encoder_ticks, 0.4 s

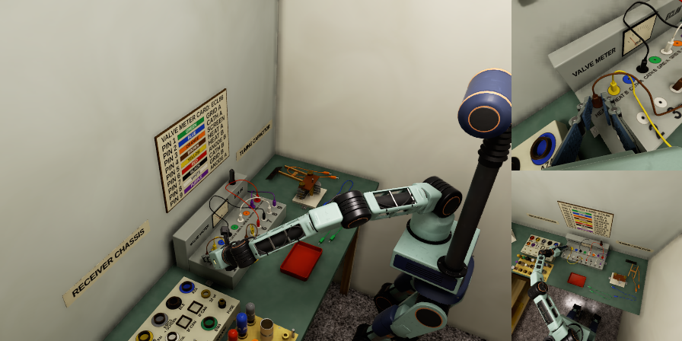R joints -61 74 -27 51 -30 46 94, 660 447 98, 73 -24 -65, -31 -95 0, 23. Torso joints 379. Base. Camera -104 1265 1226, 47 -68 -56, -83 -56 0
1349,2891,1739,2624,1701,2574,3123,23,379,0,0,2048

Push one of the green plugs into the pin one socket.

1313,2782,1756,2765,1686,2532,3172,23,380,0,0,2048
